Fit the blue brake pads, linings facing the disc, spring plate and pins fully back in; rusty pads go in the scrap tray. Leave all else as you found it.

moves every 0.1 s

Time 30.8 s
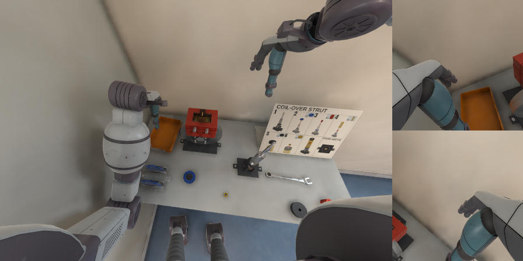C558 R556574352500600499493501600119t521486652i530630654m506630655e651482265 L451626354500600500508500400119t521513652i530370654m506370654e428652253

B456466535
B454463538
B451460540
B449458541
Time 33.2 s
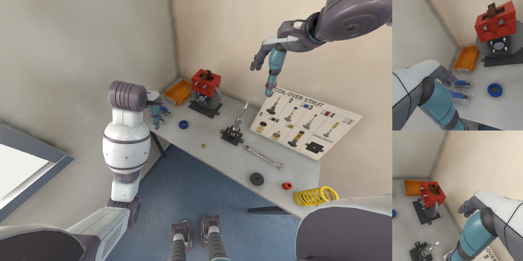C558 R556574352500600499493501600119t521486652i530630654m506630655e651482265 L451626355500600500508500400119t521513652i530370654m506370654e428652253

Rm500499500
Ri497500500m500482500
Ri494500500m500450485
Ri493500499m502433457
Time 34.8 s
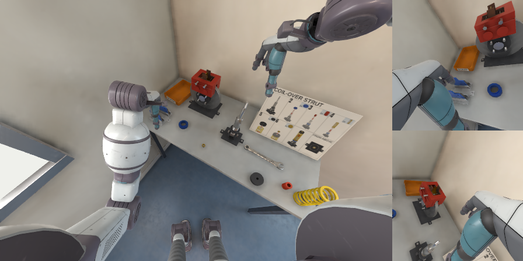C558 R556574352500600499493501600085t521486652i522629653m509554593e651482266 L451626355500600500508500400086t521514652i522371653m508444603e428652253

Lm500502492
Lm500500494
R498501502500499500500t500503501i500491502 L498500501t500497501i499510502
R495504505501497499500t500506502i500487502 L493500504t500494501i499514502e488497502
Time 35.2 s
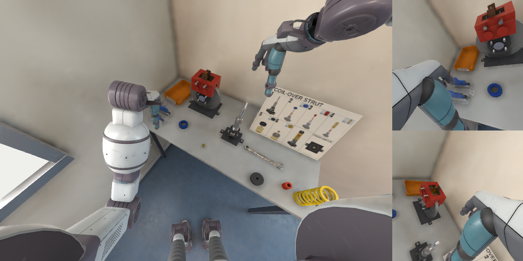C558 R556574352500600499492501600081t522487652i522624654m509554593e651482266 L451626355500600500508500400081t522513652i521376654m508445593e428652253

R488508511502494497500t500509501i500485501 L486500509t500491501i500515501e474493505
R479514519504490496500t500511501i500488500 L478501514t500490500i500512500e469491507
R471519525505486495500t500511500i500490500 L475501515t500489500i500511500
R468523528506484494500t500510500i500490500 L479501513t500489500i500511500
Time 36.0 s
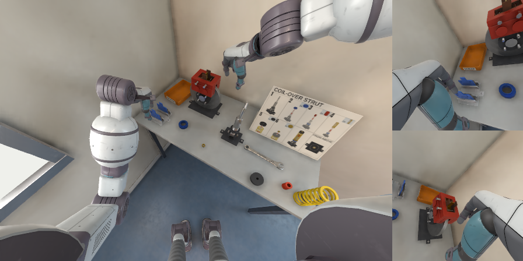C558 R535589372513598516454491588041t522513654i522595655m509554593e631477294 L441626361500600500508500400040t522486653i522406654m508445593e416649256

R467523530507483494500t500510500i501490500e486528539 L500500500t500489500i501511500
R468524530507483495500t500510500i500495500e492539537 Lt500490500i501511500
R469523530507483495500t500510500i500496500e490540535 Lt500490500i500504500
R470523530507483494500t500510500e488539533 Lt500490500i500504500
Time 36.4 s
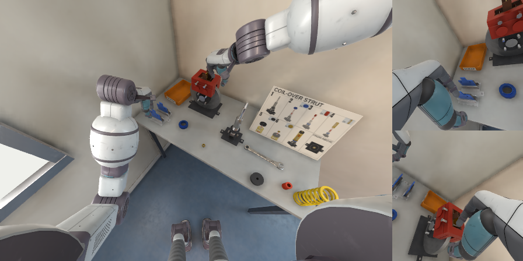C558 R522598384516595527434489574026t522524654i522587655m509554593e624490309 L441626361499600500508500400022t521474653i523416655m508445593e416649256

R469522529507483494500t500505499i501491499m500500499e481528531 Lt500490500
R470522527506483495500t500500499i500499500m499500500e482528527 Lt500496499i501507499m500500499e500501501
R474517524506486496500t500501500m499500500e487526521 Lt500501500i500500501m500500501
R483513517504490497500t499502500m500500501e490520515 Lt500499500i500500501
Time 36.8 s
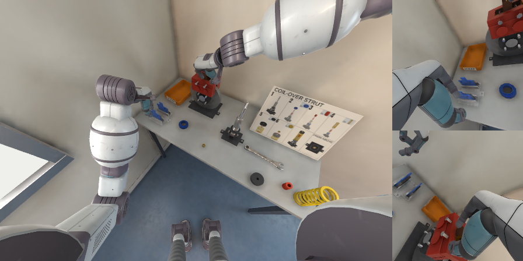C558 R511606395516591538419490558021t522528653i523584655m508554593e617500320 L441626361500600500508500400016t521468653i523419655m508446593e417649256

R491508510503494498500t500503500 Lt500496499i500503499m500500501
Lt502481495i503519494m500500497
Lt500499501i500499500m500500499
Lt500499500i500501500
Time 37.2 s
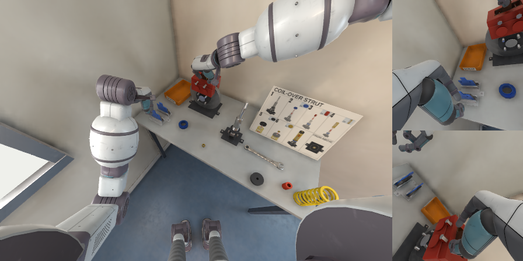C558 R509607397516590540417490555019t521530653i523585655m509554593e614502323 L441626361500600500508500400003t522459652i524427653m508446592e416649256

Lt499508503i498489503m500500502
R500500501 Lm500500501
hold
hold
R500499501
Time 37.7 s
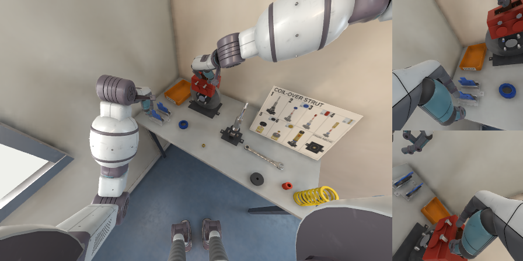C558 R509607397516590540417490555019t521530653i523585655m509554593e615502323 L441626361500600500508500400012t521465654i523420655m508445593e416649256

hold
R500500501
hold
hold
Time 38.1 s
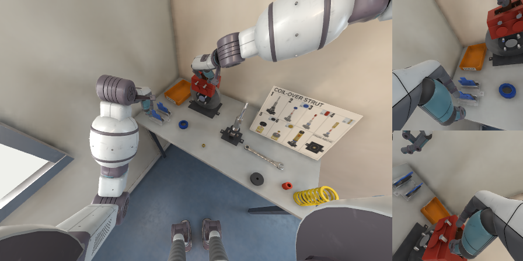C558 R509607397516590540417490555019t521530653i523585655m509554593e614502323 L441626361500600500508500400012t521465654i523420655m508445593e416649256

R501505500i500499500
R502512499t500504500i500496500
R504522499
R504528500t500504500i500495500
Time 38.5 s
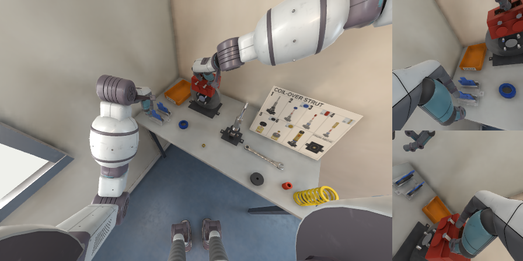C558 R510611397516590540417490555015t522533653i523582655m509554593e615505324 L441626361500600500508500400012t521465654i523420655m508445593e417649256

R503526501t500504500i501495500
R501518501i501495500
R500508500t500503500i501495500
Rt499503500i500495500
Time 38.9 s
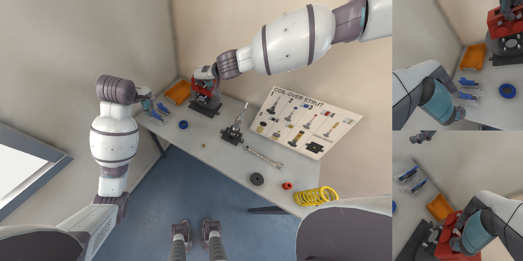C558 R511619397516590540417490555008t521537653i524577655m509554593e615512325 L441626361500600500508500400012t521465654i523420655m508445593e416649256

Rt500503500i500496500
Rt500504500i499500500
Rt500504500i500501500
Rt500504500
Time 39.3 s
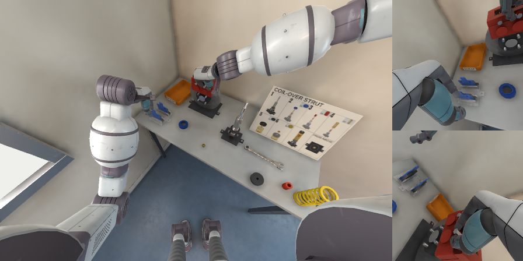C558 R511619397516590540417490555004t521541653i524575655m509554593e616512325 L441626361500600500508500400012t521465654i523420655m508445593e416649256

Rt500504500
Rt500504500
Rt500504500
Rt500503499i501494499m500500499
Rt501513495i502484495m500500496
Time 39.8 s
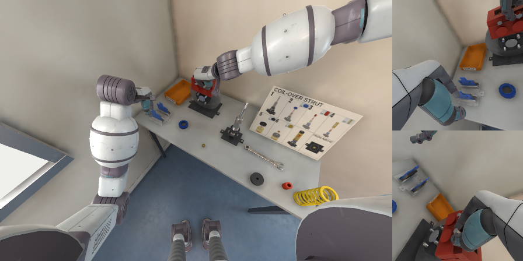C558 R511619397516590540417490555000t521544653i524575655m509554593e616512325 L441626361500600500508500400012t521465654i523420655m508445593e416649256

Rt502523491i504475491
Rt503525490i505474489m500500496
Rt503526490i505474489m500500496
Rm500500496
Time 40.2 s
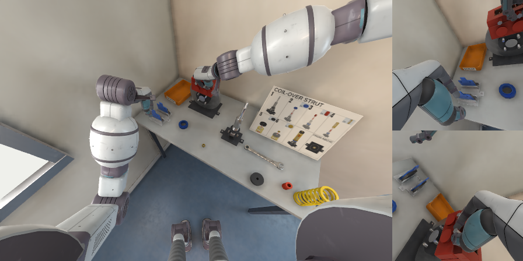C558 R511619397516590540417490555000t521546652i528572655m509555588e616512325 L441626361500600500508500400012t521465654i523420655m508445593e416649256

Rm500500496
R499500499t504525490m500500496
hold
Rt506525490m500500496
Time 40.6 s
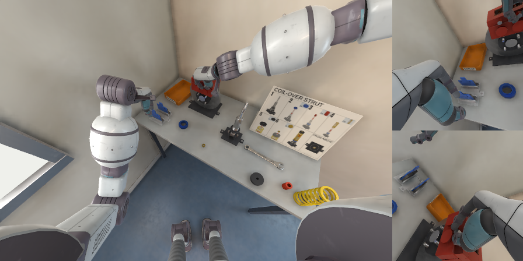C558 R511619397516590540417490555000t519546652i532571655m509555584e616512325 L441626361500600500508500400012t521465654i523420655m508445593e416649256

Rt505524490m500500496
Ri498488494
Rt505516494i498494497m500500499
Rt505502499i496507502m500500505
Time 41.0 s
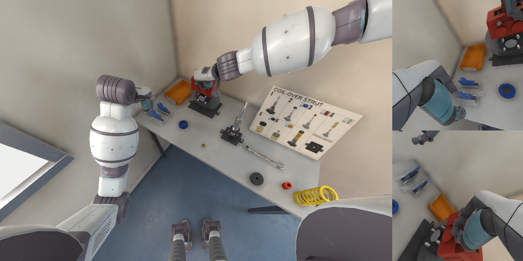C558 R511619396516591540417490555000t517552650i529555649m509555580e616512326 L441625361500600500508500400012t521465654i523420655m508445593e416649257

Rt505487502i494521505m500499511
Rt506483503i495527506m500500511
Rt505484503i495531508m500501508
Rt502492501i494533507m500501504
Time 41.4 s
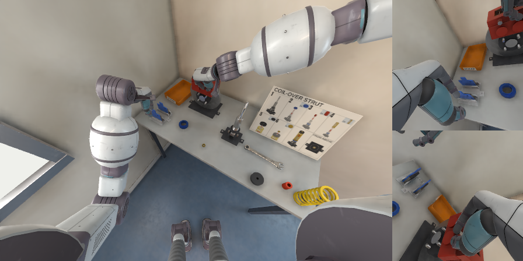C558 R510619395515591539417490555000t520539652i527563649m509554590e616512326 L441625361500600500508500400012t521465654i523420655m508445593e417649257

Ri493531506m500500502
Ri495522503
Ri500497500
Ri502488499
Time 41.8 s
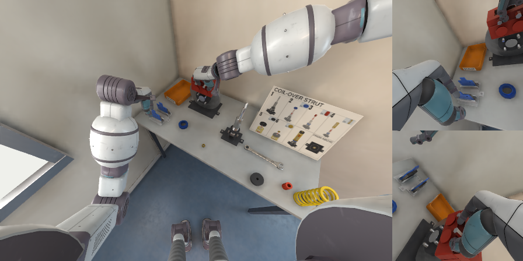C558 R511619397516590540417490555021t522534653i521596656m509554593e615512325 L441626361500600500508500400012t521465654i523420655m508445593e416649256

Rt500508499i502485498m500500499
Rt501518496i503481495m500500496
Rt502525492i503477492
Rt499493501i499503501m500500501
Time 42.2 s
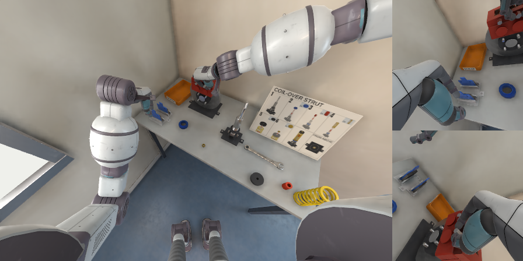C558 R511619397516590540417490555000t522546650i524575652m509554590e616512325 L441626361500600500508500400012t521465654i523420655m508445593e416649256

Rt499486503i498508503
Rt499484504i498510503
Rt500493502i499504501
Rt500499500i500500499
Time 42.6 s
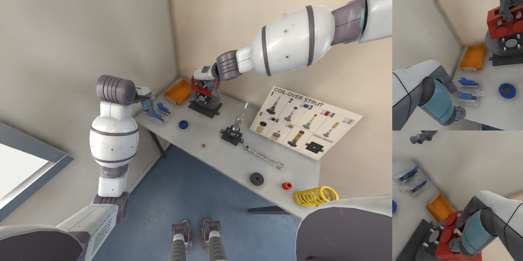C558 R511619397516590540417490555017t521532654i523584655m509554593e616512325 L441626361500600500508500400012t521465654i523420655m508445593e416649256

Ri500498500
Rt500502500i500499500
Rt500501500
Rt500504500i500497500
R501500501t500506500i501494500
Ri501494500
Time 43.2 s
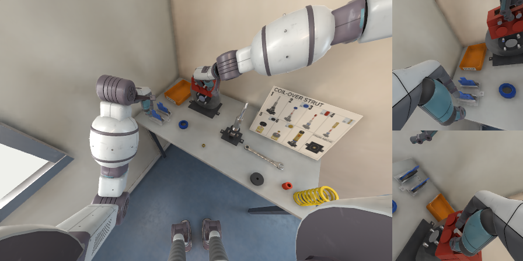C558 R511619397516590540417490555012t521535653i523581655m509554593e616512325 L441626361500600500508500400012t521465654i523420655m508445593e416649256

Rt500505500i501494500
Rt500505500i501494500
Rt500505500i500499500
Rt500505500
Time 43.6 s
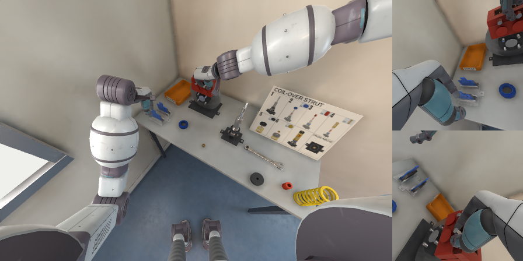C558 R511619397516590540417490555003t521542653i524576656m509554593e616512325 L441626361500600500508500400012t521465654i523420655m508445593e416649256

R500500500t500505500i500500499
Rt500501499i500497499
Rt501509497i502487497m500500499
Rt502519493i504477493m500499496
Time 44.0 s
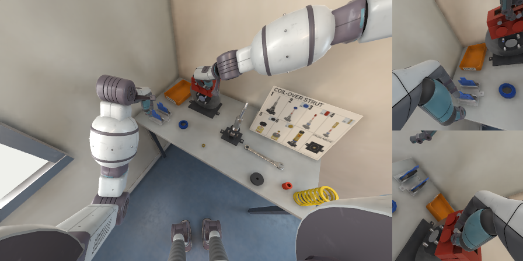C558 R511619397516590540417490555000t522545653i524575655m509554592e616512325 L441626361500600500508500400012t521465654i523420655m508445593e416649256

Rt503527489i505471488
Rm500500496
Rt503527489m500500496
Rm500500496
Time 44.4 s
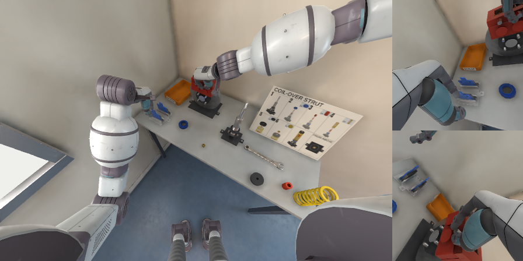C558 R511619397516590540417490555000t519547652i534569654m509554587e615512325 L441626361500600500508500400012t521465654i523420655m508445593e416649256

Ri495478490m500500496
Rt505520492i497493497m500500496
Ri498494497
Rt507510496i498499499m500500501
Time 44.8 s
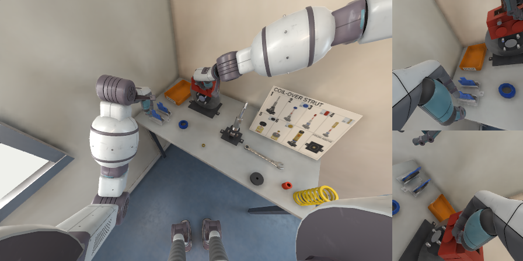C558 R510620396515591539417490555000t514552650i528555649m509554583e615512326 L441625361500600500508500400012t521465654i523420655m508445593e416649257

Rt508495501i497516505m500500507
Rt507484503i496526507m500499509
Rt507484503i495530507m500501508
Rt507487502i494535507
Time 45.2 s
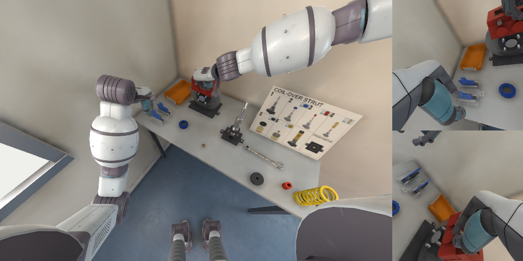C558 R510619395515591539417490555000t519539653i527560649m509553591e616512326 L441625361500600500508500400012t521465654i523420655m508445593e416649257

Ri493535507
Ri493534505
Ri496517502
Ri500494500
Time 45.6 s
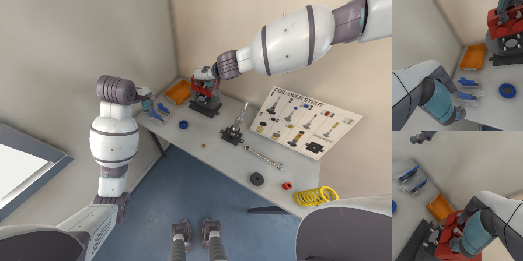C558 R511619397516590540417490555021t521534653i521595655m509555593e615512325 L441626361500600500508500400012t521465654i523420655m508445593e416649256

Rt500503500i500495499
Rt501514497i502483497m500500497
Rt502522494i503478494m500499496
Rt502525492i504475493
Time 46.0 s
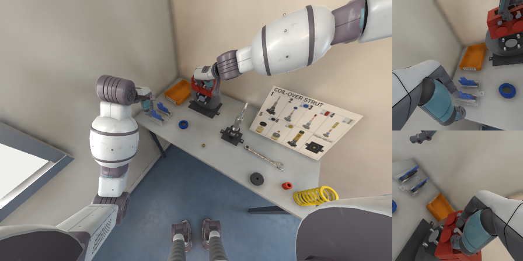C558 R511619397516590540417490555008t522541652i523584654m509555591e616512325 L441626361500600500508500400012t521465654i523420655m508445593e417649256

Rt499488503i499506502m500500503
Rt499492503i499505502m500500503
Rt500495502i500502501m500500498
Rt500493501i500501501m500500501
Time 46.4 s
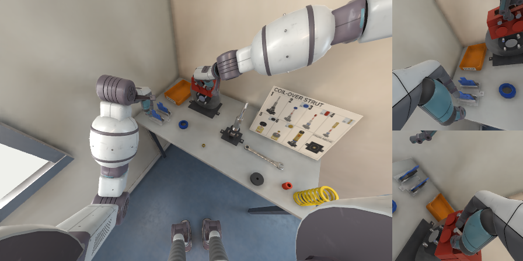C558 R511619397516590540417490555007t521540653i523581654m509554591e616512325 L441626361500600500508500400012t521465654i523420655m508445593e416649256

hold
hold
Rt500504500i500498500
Rt500505500i500494500
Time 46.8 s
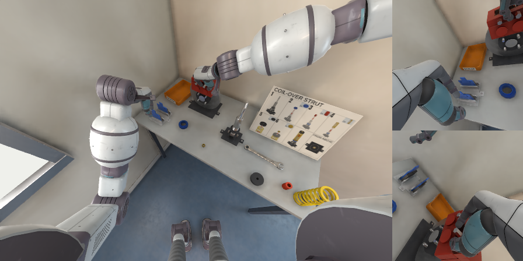C558 R511619397516590540417490555012t521535653i523582655m509554593e616512325 L441626361500600500508500400012t521465654i523420655m508445593e416649256

R500499501
Rt500504500i501495500
Rt500503500i501494500
Rt500503500i500499500
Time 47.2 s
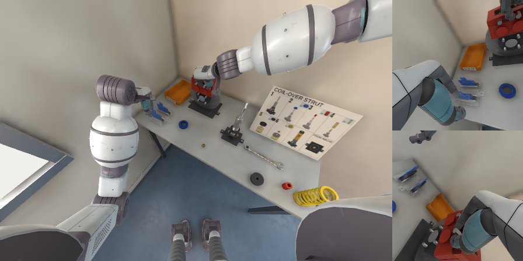C558 R511619397516590540417490555003t522541653i524576655m509554593e615512325 L441626361500600500508500400012t521465654i523420655m508445593e416649256

Rt500503500
Rt500503500
Rt499504500
Rt499499500i500498500
Rt500505499i501492498m500500499
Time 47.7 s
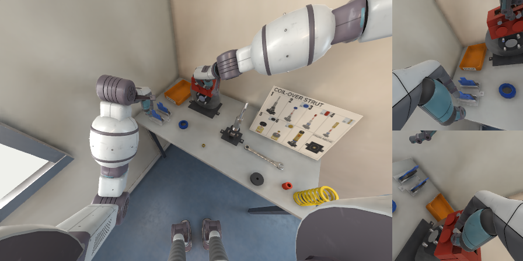C558 R511619397516590540417490555001t521544653i523577655m509554593e615512325 L441626361500600500508500400012t521465654i523420655m508445593e416649256

R500500500t501511496i502485495m500500496
Rt502517494i503482493
Ri503484494m500500496
Rm500500496
